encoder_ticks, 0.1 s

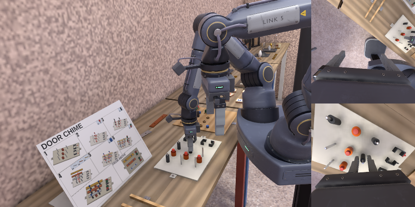R joints -32 52 -19 116 -11 20 29, 382 -84 32, 0 0 -100, 1 -100 0, 25. L joints -11 -4 -10 102 -21 83 3, 350 303 358, 0 0 -100, 0 -100 0, 110. Torso joints 584. Base. Camera 464 883 651, 5 -92 -38, -100 -2 -9
1689,2645,1834,3367,1918,2279,2383,25,1928,2007,1933,3204,1811,2988,2086,110,584,0,0,2048

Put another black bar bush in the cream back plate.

1677,2609,1832,3373,1919,2311,2382,25,1928,2006,1933,3205,1810,2988,2086,110,584,0,0,2048
